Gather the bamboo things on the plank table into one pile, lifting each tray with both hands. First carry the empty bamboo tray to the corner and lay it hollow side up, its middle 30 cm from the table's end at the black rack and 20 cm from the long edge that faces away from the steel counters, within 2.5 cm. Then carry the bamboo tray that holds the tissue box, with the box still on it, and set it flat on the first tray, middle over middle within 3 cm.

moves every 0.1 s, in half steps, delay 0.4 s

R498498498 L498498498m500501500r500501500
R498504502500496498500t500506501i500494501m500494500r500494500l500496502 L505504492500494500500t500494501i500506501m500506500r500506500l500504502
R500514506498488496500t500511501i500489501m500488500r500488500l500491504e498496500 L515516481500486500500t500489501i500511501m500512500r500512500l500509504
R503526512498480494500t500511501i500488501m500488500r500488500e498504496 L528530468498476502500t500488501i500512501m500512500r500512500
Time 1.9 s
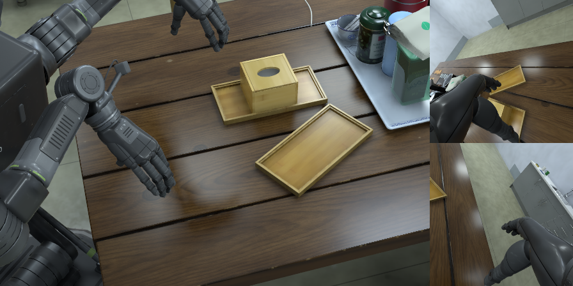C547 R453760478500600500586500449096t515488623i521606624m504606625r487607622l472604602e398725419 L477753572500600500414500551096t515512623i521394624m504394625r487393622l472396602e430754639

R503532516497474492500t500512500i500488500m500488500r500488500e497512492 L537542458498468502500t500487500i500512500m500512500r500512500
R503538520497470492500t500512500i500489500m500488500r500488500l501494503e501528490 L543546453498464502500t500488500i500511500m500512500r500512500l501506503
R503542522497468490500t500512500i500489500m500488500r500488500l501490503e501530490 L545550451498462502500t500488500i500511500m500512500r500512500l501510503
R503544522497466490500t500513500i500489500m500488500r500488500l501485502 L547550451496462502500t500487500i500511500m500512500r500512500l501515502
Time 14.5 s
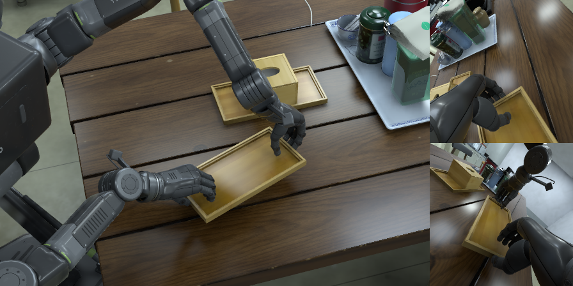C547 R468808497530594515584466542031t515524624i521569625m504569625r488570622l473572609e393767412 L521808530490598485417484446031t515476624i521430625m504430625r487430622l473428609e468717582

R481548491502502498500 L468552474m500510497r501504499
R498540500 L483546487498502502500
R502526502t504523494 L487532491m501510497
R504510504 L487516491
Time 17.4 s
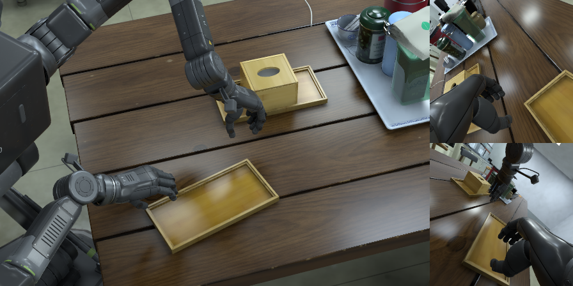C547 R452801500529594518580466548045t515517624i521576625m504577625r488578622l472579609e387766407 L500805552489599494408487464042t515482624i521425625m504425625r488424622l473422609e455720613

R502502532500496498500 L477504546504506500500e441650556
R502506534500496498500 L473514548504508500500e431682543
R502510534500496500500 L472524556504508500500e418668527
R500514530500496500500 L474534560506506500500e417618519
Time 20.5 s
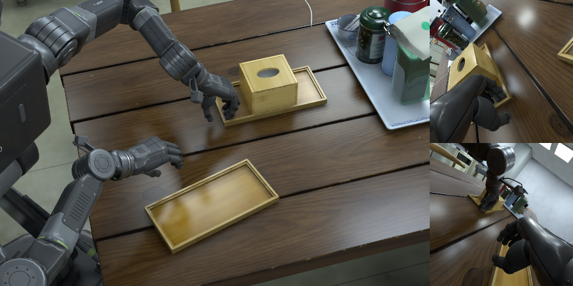C547 R455806522530592525571461558029t515525624i521569626m504569625r488570622l472572609e398772420 L486820573491600501404491472030t515475624i521430625m504430626r488430621l472428609e430770636

L484500437500486500500
L481498429500484502500i501501500e541586421
L479498427500484502500e549550427
L482498435500486500500e557500444
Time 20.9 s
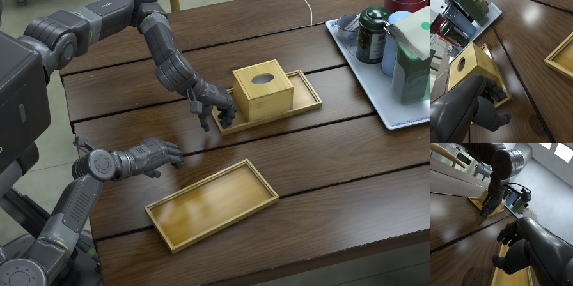C547 R455806522530592525571461558030t515525624i521569626m504570625r488570622l472572609e398772420 L484820564491600500407492464030t515475624i521430625m504430626r488430621l472428609e438775629

L487498447500488500500e560464462
L489498461500490500500e552452475
L490498473m499501499e539460481
L493494482500496500500i500502500e527468490
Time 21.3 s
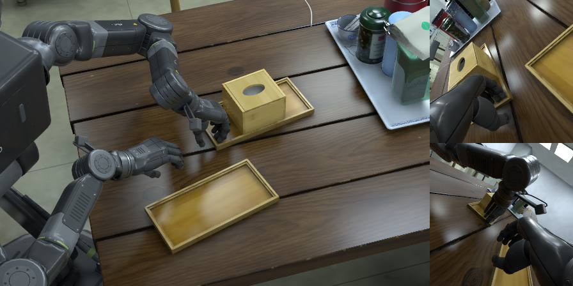C547 R455806521530592525571461558030t515525624i521569626m504570625r488570622l472572609e398772420 L481820551491600499412491454030t515475624i521430625m504430626r488430621l472428609e447786615

L496482496e516472499
R500496504 L500464502e512462507
R505498512 L502446502498500502500i499500500m501500500e516448507
R510500523 L510426499496500500500m501499501e518434507
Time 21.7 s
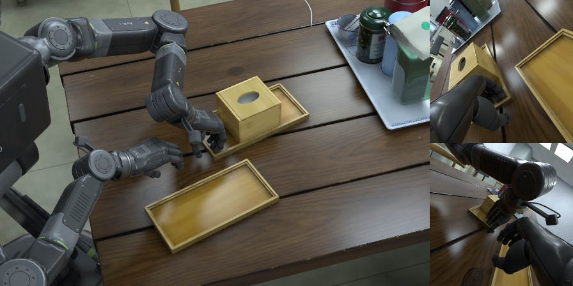C547 R455806522530592525571461558030t515525624i521569626m504570625r488570622l472572609e398772420 L479819544491600499414492449029t515475624i522431625m503431625r488430621l472428609e456778610

R514502531 L522408505496500500500i500499500e515428511
R518500537 L539400518494500500500e501426522
R519500543500498500500 L554408535494500502500e488438533
R521500549 L569428552494500502500e475454542
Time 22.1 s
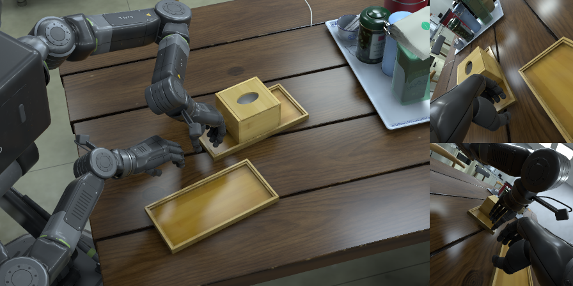C547 R457806525530592525571461558030t515525624i521569626m504570625r488570622l472572609e400772422 L481808545491600497414491449029t515475624i521432625m504431625r488430621l472428609e459768611

R523502551 L582452563494500500500e469468542
R525502550 L587472571
R525504548 L587486575496500500500
R523504551 L587494577
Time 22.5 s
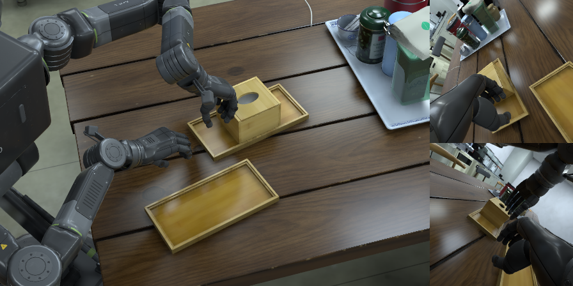C547 R461807532530592525571461559030t515525624i521569626m504570625r488570622l472572609e405773430 L491793551489599494414488450030t515475624i521431625m504430626r488430621l472428609e458756616

R523504551 L587498579496498498500
R523506549 L587502577
R523508545500498498500e507518554 L587508579496498498500
R519510539e501528550 L583524573496500498500
